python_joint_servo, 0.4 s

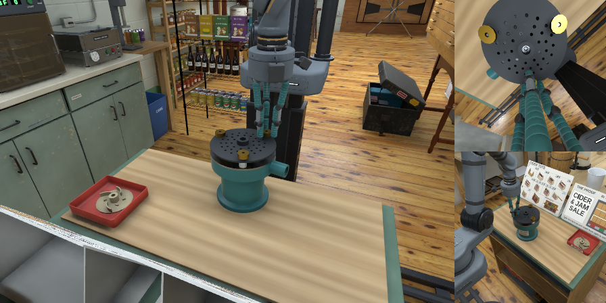R joints -9 -8 10 128 -13 48 9, 469 102 1014, 0 0 -100, -9 -100 0, 24. Torso joints 807. Base. Camera 1078 254 1334, -78 -34 -52, -38 92 -2
arm.servo_j([-0.157, -0.139, 0.177, 2.243, -0.218, 0.839, 0.164])
arm.gripper.move(0.024)
torso.move(0.807)
base.move(0.000, 0.000, 0.000)

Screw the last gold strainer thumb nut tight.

arm.servo_j([-0.309, 0.101, 0.175, 2.244, -0.220, 0.838, 1.043])
arm.gripper.move(0.015)
